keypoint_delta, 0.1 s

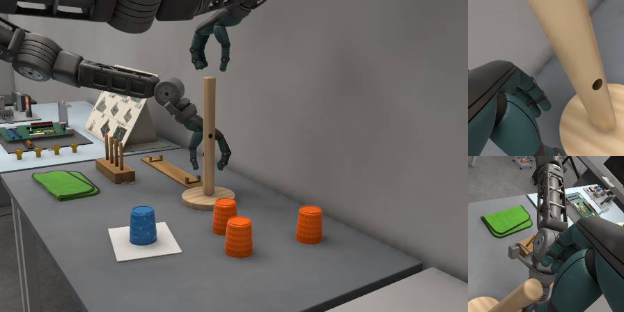R -54 110 1200, 0 100 0, -87 0 49, 51, tips 15 13 125, 21 80 125, 4 80 125, -12 80 122. L -61 384 1265, 0 99 -11, -99 -1 -10, 51, tips 15 -14 124, 21 -80 126, 4 -79 125, -13 -80 122. Base. Camera 1262, 1 27 96, 100 -2 0

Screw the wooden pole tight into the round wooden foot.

R499505501495500502504500498t500504500i500496500m500496500r500497500 L500505496506500501495500499t500495500i500504500m500504500r500504500 B500500500
